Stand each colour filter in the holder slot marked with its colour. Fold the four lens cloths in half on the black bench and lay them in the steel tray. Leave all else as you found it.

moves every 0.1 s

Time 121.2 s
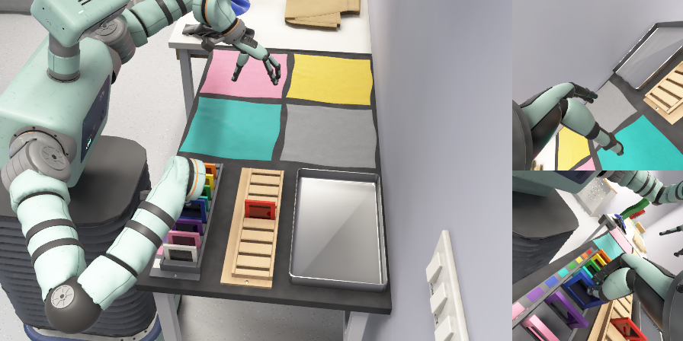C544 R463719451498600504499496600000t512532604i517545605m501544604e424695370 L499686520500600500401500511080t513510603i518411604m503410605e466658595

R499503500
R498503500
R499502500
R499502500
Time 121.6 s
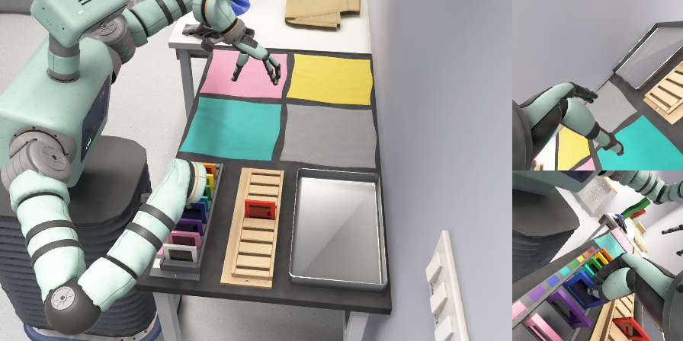C544 R463720451498600504499496600000t512532604i517545605m501544604e424696370 L499686519500600500401500511080t513510603i518411604m503410605e466658595

R499503500
R499503501
R499503501
R499503500
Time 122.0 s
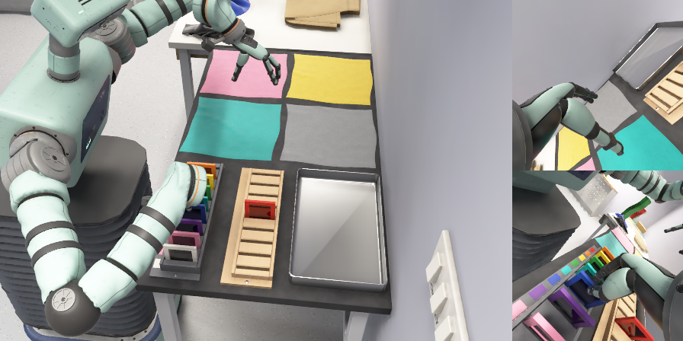C544 R463723451498600504499496600000t512532604i517545605m501544604e424697370 L499686520500600500401500511080t513510603i518411604m503410605e466658595

R499503500
R499502501
R499502501
R499503500
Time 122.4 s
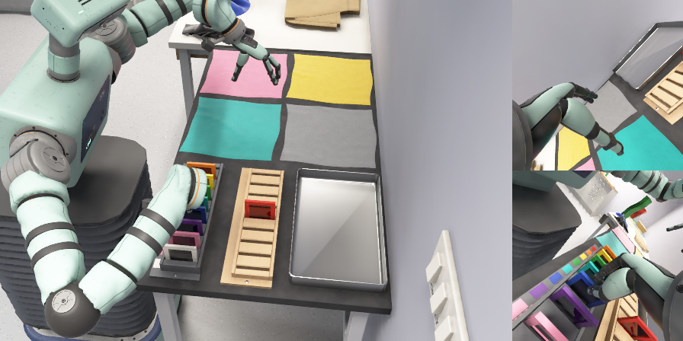C544 R463724451498600504499496600000t512532604i517545605m501544604e423698370 L499686520500600500401500511080t513510603i518411604m503410605e466658595

R499503500
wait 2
Rt499523489i500484492m503490495
Rt499508497i500494498m501497499
Rt500499500i500501500m500501500
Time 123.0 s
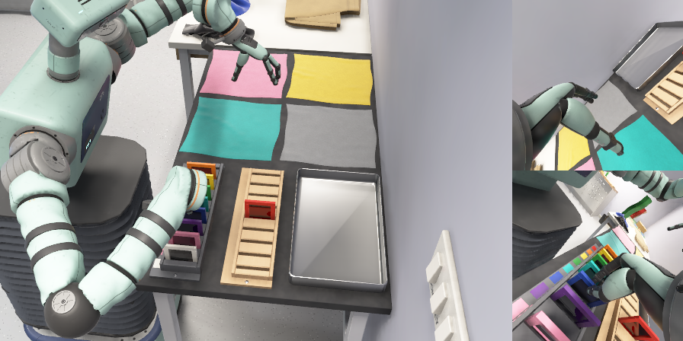C544 R463725451498600504499496600001t512531604i516545605m501544605e423698370 L499686520500600500401500511080t513510603i518411604m503410605e466659595

Rt500499500
Rt500499500i500502500m500502500
Rt500499500i500502500m499502500
Rt500495500i500506500m499507500
Rt500494500i501506500m501507500
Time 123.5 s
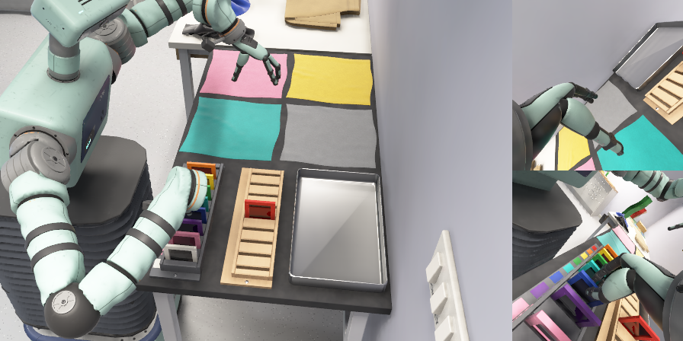C544 R463725451498600504499496600007t512528605i516549605m500548605e423699370 L499686519500600500401500511080t513510603i518411604m503410605e466659595

Rt500496500
Rt500499500i501502500
Rm502501501
hold
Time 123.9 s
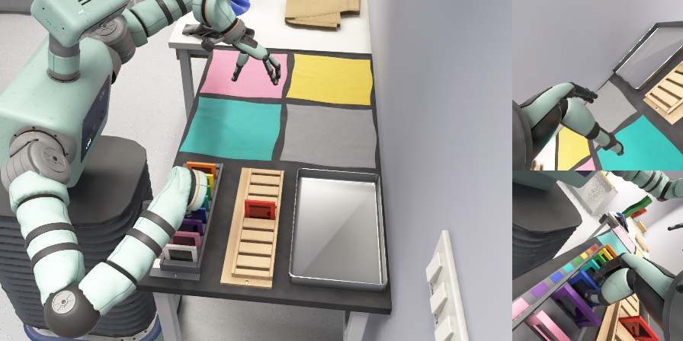C544 R463725451498600504499496600016t512525605i518553605m502553605e423699370 L499686520500600500401500511080t513510603i518411604m503410605e466658595

hold
R499496501500501499500
R499493501500502499500e501501501
R499488500499504499500
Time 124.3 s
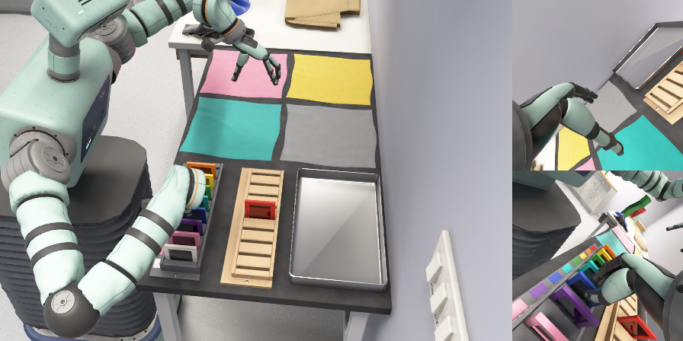C544 R463724451499600504501496600016t512525605i518554605m503554606e423698370 L499686520500600500401500511080t513510603i518411604m503410605e466658595

R500483501498506499500
R505480502497506499500
R512480502498505499500
R520487503499504500500
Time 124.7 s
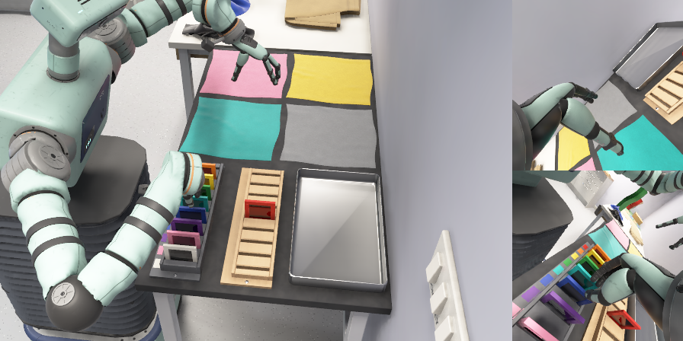C544 R466716451500600501509499600016t512525605i518554605m503554606e426693370 L499686520500600500401500511080t513510603i518411604m503410605e466658595

R526494504
R529497504
R529498503
R528497504
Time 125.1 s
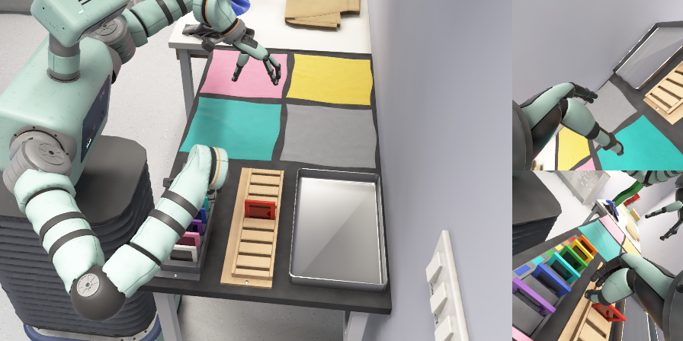C544 R478715453499600501511500599016t512525605i518554605m503554606e435693376 L499686520500600500401500511080t513510603i518411604m503410605e466658595

R528497504
R528498504
R528498504
R529498503
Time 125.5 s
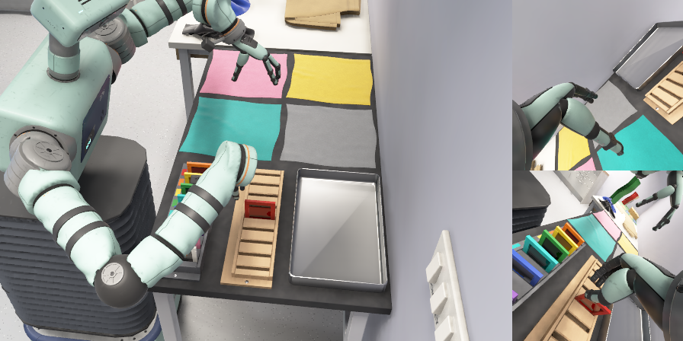C544 R491715454499600500511500599016t512525605i518554605m503554606e443694382 L499686520500600500401500511080t513510603i518411604m503410605e466658595

R528499503
R521508503
R514516502
R507518501
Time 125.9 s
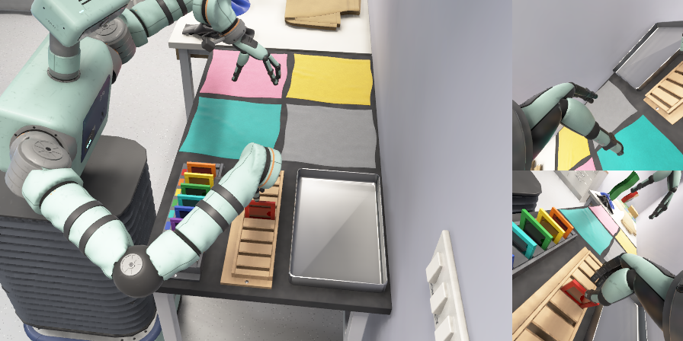C544 R502718456499600501511500599016t512525605i518554605m503554606e448696388 L499686520500600500401500511080t513510603i518411604m503410605e466658595

R501517500
R498512500
R498506500500500499500
R499502501
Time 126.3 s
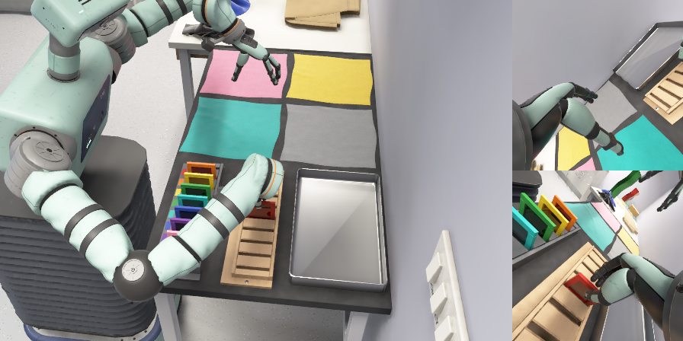C544 R502725456500600501511499599016t512525605i518554605m503554606e447700388 L499686520500600500401500511080t513510603i518411604m503410605e466658595

hold
hold
hold
Rt500505500i500496500m500494500
hold
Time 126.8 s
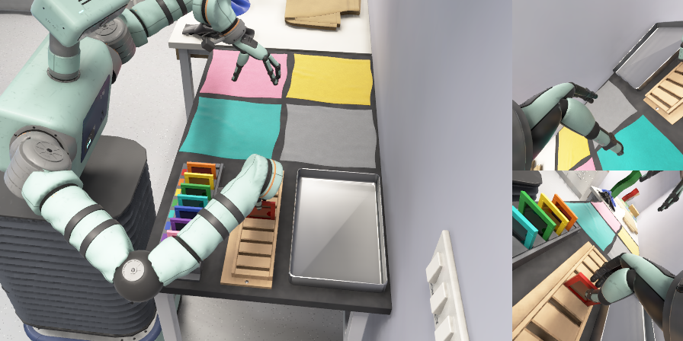C544 R502725456500600501511499599011t512527605i518552605m503551606e447700388 L499686520500600500401500511080t513510603i518411604m503410605e466658595

Rt500505500i500495500m500494500
R499498500t500505500i500495500m500494499
Rt500505500i500495500m500494500
Rt500500499i500495500m500499500
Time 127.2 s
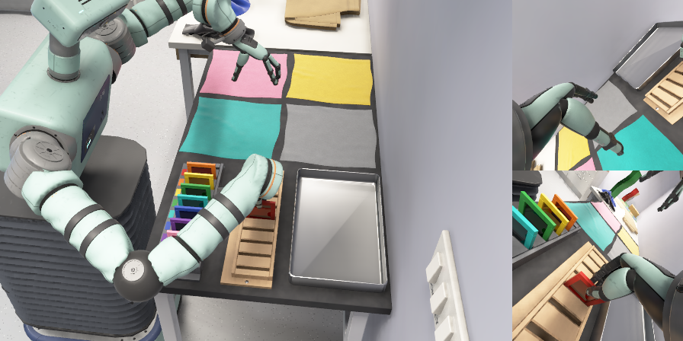C544 R502725456500600501511499599003t512530605i518547606m503546606e447700388 L499686520500600500401500511080t513510603i518411604m503410605e466658595

Rt500502499i500495500m500498499
Rt502515495i499493497m501495497
Rt503527489i499487493m501491495
Rt505534483i498482489m501488494
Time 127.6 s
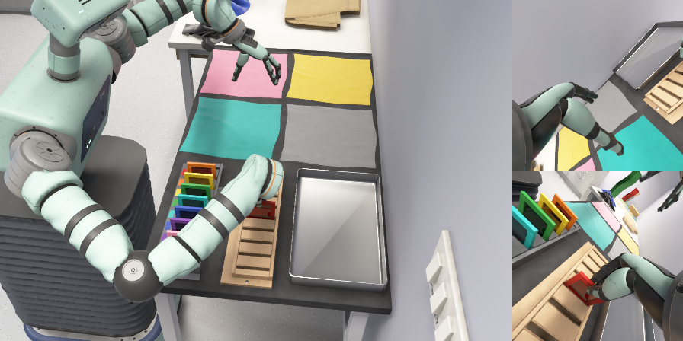C544 R502725456500600501511499599000t513532605i518545605m504545606e447700388 L499686520500600500401500511080t513510603i518411604m503410605e466658595

Rt504532483i498481489m501488493
Rt504531483m500487493
hold
hold
R499496500
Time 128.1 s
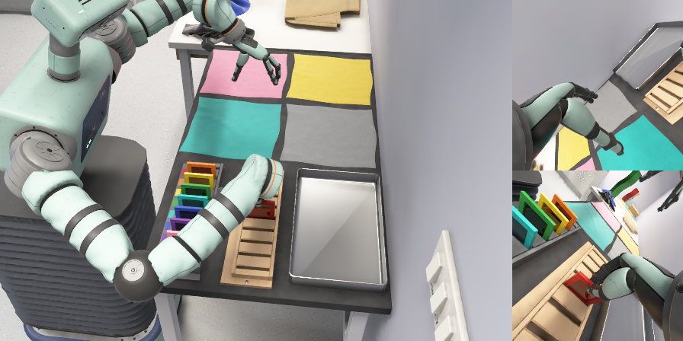C544 R502725456500600501511499599000t513532605i519545605m508545606e447700388 L499686520500600500401500511080t513510603i518411604m503410605e466658595

R499492500
R498486500
R498481501
R499475501
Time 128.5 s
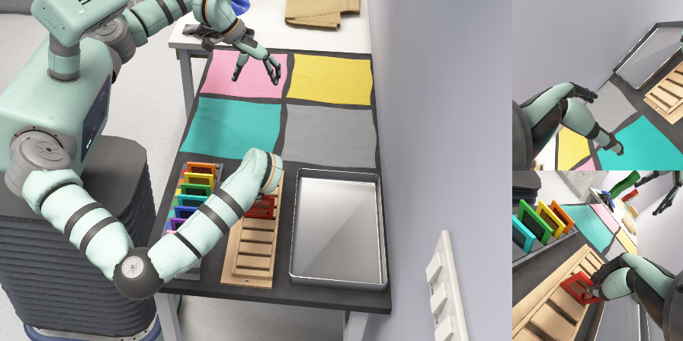C544 R502720456501600500511499599000t513532605i519545605m508545606e448697388 L499686520500600500401500511080t513510603i518411604m503410605e466658595

R499469500
R499467500t505531483i497482491m497486492
R499468501
R496469503499500501500
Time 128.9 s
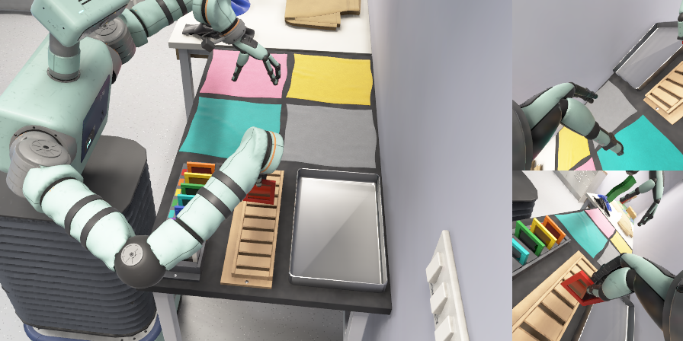C544 R502706456500600501511499599000t514533604i519545605m503545606e450688389 L499686520500600500401500511080t513510603i518411604m503410605e466658595

R493471507i497480490m501489494e507486506
R487479514
R482488520
R480494523
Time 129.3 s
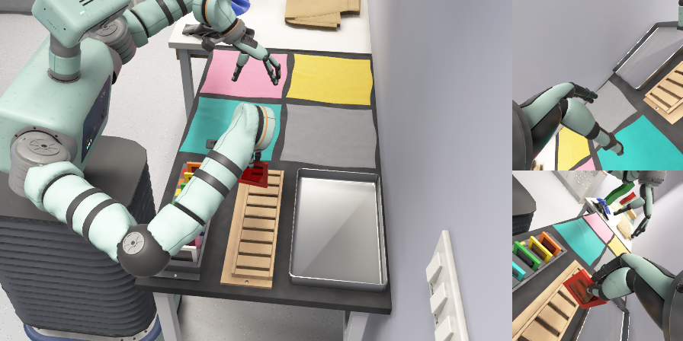C544 R497697461500600499511501599000t515533604i518546606m503544605e452683390 L499686520500600500401500511080t513510603i518411604m503410605e466659595

R479497524
R478498524
R478499524t502530483i498479488
R479499524
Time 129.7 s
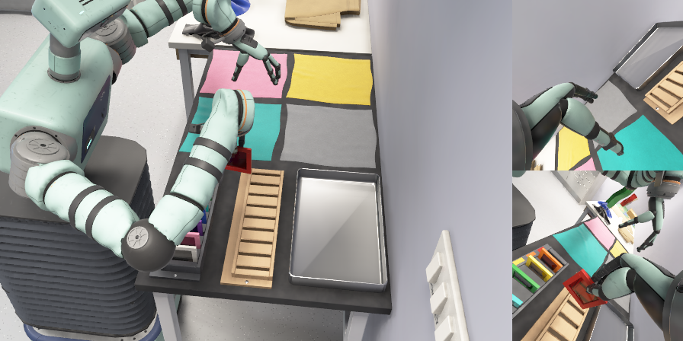C544 R488697472500600499511501599000t515533604i518546606m503544605e454683392 L499686520500600500401500511080t513510603i518411604m503410605e466659595

R479499524
R479498524
R479498523
R478499523
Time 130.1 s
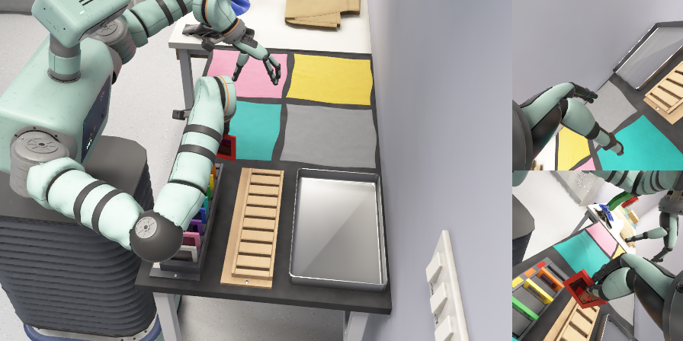C544 R479697483500600499511501599000t514533604i518546605m503544605e457681397 L499686520500600500401500511080t513510603i518411604m503410605e466659595

R478499523
R479500524
R480504522
R484513517
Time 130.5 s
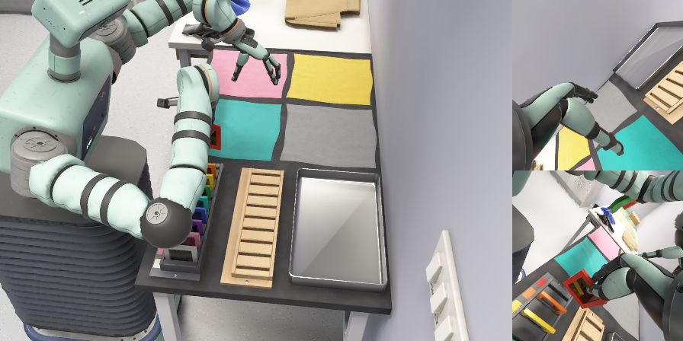C544 R470698493500600499511501599000t514533604i518546605m503544605e460679403 L499686520500600500401500511080t513510603i518411604m503410605e466659595

R490522511e503521507
R495527505t501530484
R497528501
R498524499
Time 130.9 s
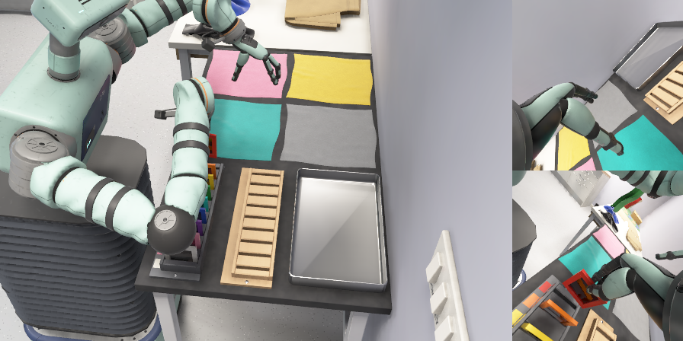C544 R467710496499600499511501599000t513533604i518546605m503544605e461688404 L499686520500600500401500511080t513510603i518411604m503410605e466658595

R499519499
R499512500
R499506500
R499502500
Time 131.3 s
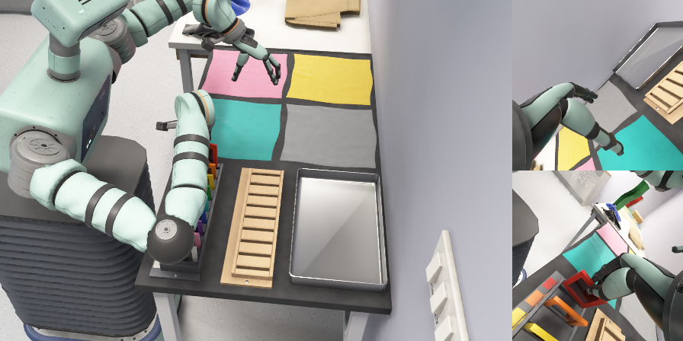C544 R467717496499600500511500599000t513533604i518546605m503544605e460693404 L499686520500600500401500511080t513510603i518411604m503410605e466658595

hold
hold
R499499499500499499500
R499499499502496498500
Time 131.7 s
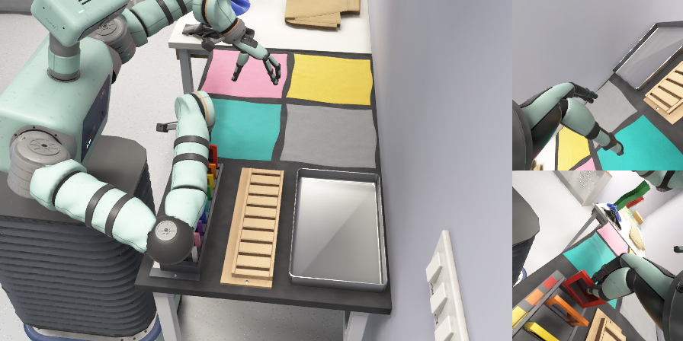C544 R468717496500600500509500600000t513533604i518546605m503544605e460694404 L499686520500600500401500511080t513510603i518411604m503410605e466658595

R498499498503494498500
R498501498503494498500
R498502498502494498500
R498502499501496499500
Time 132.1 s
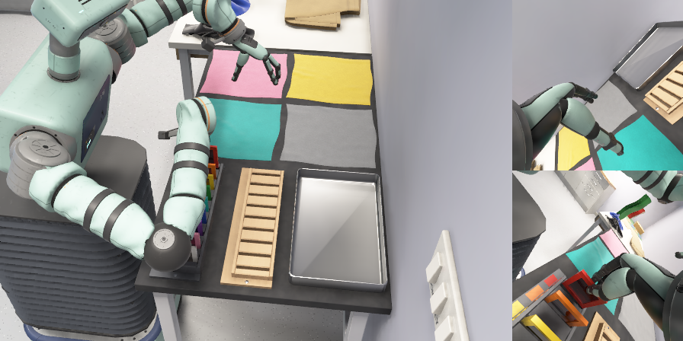C544 R467718495503600504500496600000t513533604i518546605m503544605e458697402 L499686520500600500401500511080t513510603i518411604m503410605e466658595

R499503500
R499503500
R499503500
R499504500
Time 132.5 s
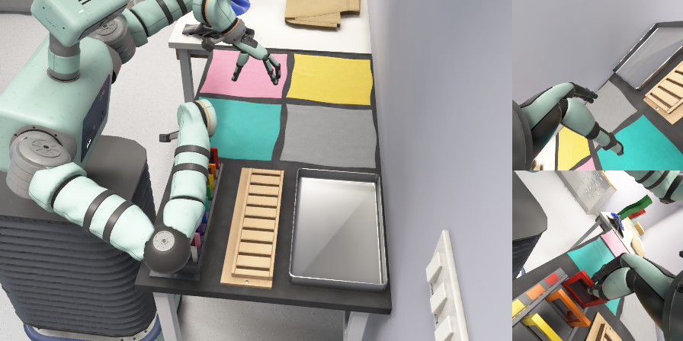C544 R467720496503600504500496600000t513533604i518546605m503545605e458699402 L499686520500600500401500511080t513510603i518411604m503410605e466658595

R499504500
R499503500
R499503500
R499503500
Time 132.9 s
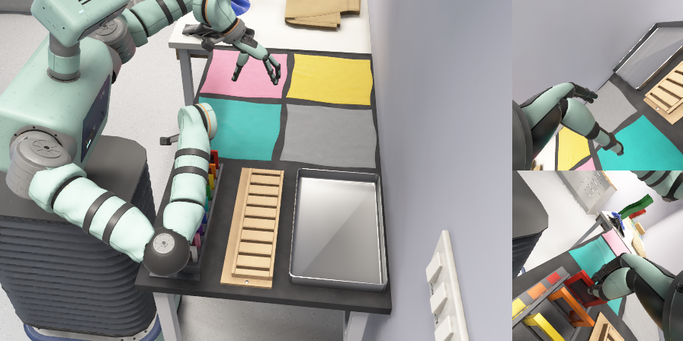C544 R467722496503600504500496600000t513533604i518546605m503545605e457700402 L499686520500600500401500511080t513510603i518411604m503410605e466658595

R499503500t501530484
R499503500
R499503500
R499503500
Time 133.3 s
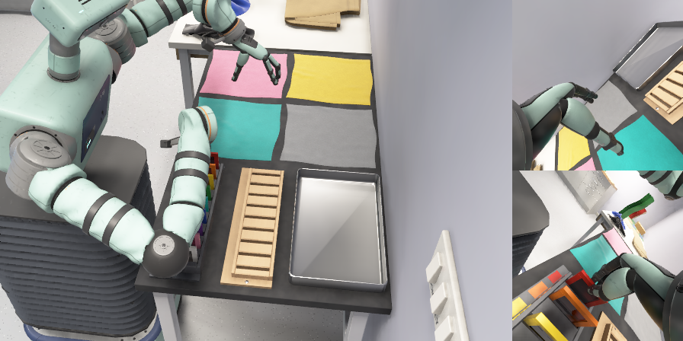C544 R467724496503600504500496600000t512533604i517546605m503545605e457702402 L499686520500600500401500511080t513510603i518411604m503410605e466658595

R499502500
R498501500
hold
R499499500
hold
Rt501523489i499484492m501491495
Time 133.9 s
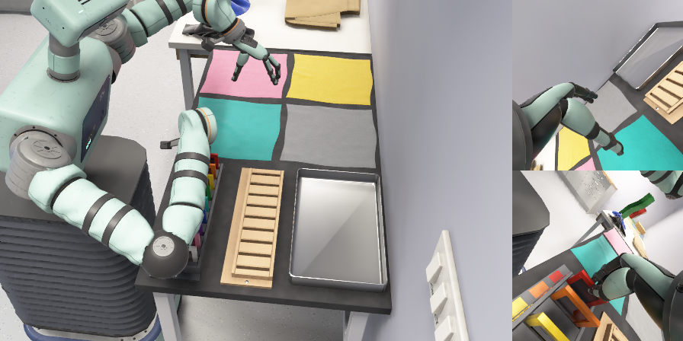C544 R467725496503600504500496600000t512533604i517546605m503545605e456702402 L499686520500600500401500511080t513510603i518411604m503410605e466658595

Rt500508497i500494498m501497499
Rt500499500i500501500m500501500
Rt500499500i500501500
Rt500499500i500502500m500502500
Rt500498500i500502500m500502500
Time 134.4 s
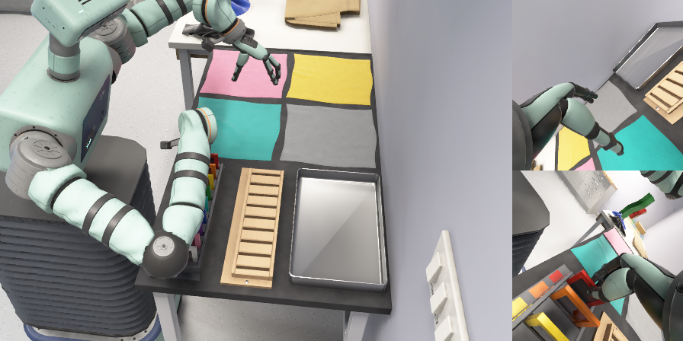C544 R467725496503600504500496600005t513530605i517548605m503547606e456702402 L499686520500600500401500511080t513510603i518411604m503410605e466658595

Rt500495500i500506500m500507500
Rt500494500i500506500m500507500
Rt500496500i500504500
Ri500501500
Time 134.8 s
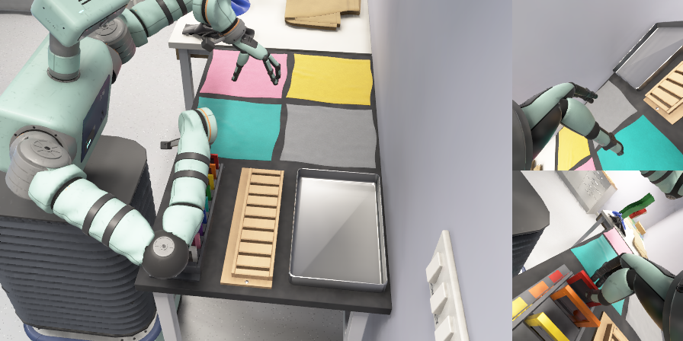C544 R467725496503600504500496600016t512525605i518554605m503554606e456703402 L499686520500600500401500511080t513510603i518411604m503410605e466658595

hold
hold
R499490499m501500499
R499482499e504492501
R499479500
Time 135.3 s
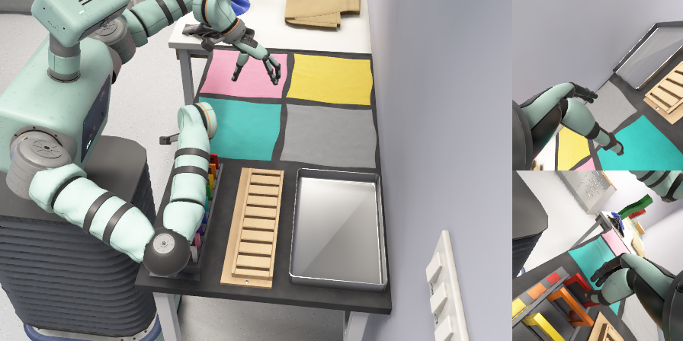C544 R467720495503600504500496600016t513525605i518553605m504554605e457700402 L499686520500600500401500511080t513510603i518411604m503410605e466658595

R498480500
R498487500
hold
hold
hold
